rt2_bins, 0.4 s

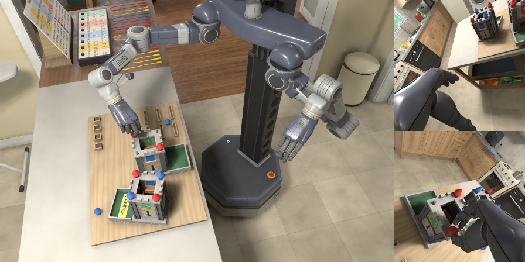R 603 -81 218, 0 0 -100, -1 100 0, 16, tips 15 31 124, 24 62 126, 7 62 125, -10 40 66, -22 39 59. L 275 411 279, 0 0 -100, -100 0 0, 96, tips 15 12 123, 21 -106 124, 4 -106 125, -13 -107 122, -28 -104 102. Base. Camera 970 745 1219, -41 -49 -77, -74 67 -3

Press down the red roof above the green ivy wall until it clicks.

0 128 127 123 128 128 128 255 129 143 122 127 120 125 127 121 124 128 128 125 128 128 127 128 128 128 128 128 128 0 128 128 128 128 128 128 128 128 128 128 128 128 128 128 128 128 128 128
